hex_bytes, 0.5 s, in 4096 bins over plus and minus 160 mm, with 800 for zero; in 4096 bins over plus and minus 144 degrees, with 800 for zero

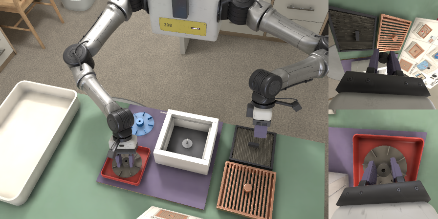R -229 1025 508, -2 86 -51, -100 0 4, 36. L 245 874 527, 0 91 -41, -27 -39 -88, 23. Base. Camera 1062, -7 81 59, 100 8 0

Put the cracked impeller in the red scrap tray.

8837FF725800800800833800800800800800800FFF800800800
